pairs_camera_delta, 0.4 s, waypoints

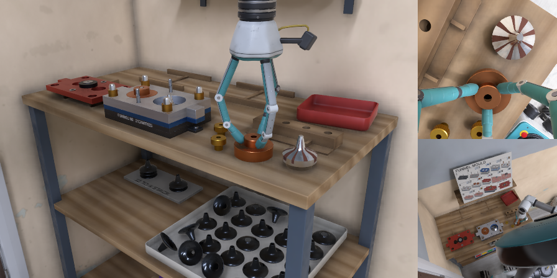R 80 -2 709, 2 92 39, -64 32 -70, 30, tips 0 -20 198, 18 11 199, -19 11 199. Base. Camera 311, -2 -92 -39

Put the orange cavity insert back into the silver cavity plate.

position x=-1 y=-9 z=-4 rotation rx=+0.0 ry=+0.0 rz=+0.0 grip=-15 thumb thumb_x=+0 thumb_y=+19 thumb_z=-6 index index_x=-26 index_y=-17 index_z=-11 middle middle_x=+26 middle_y=-14 middle_z=-11 | base forward=+0 left=+0 turn_left=+0.0
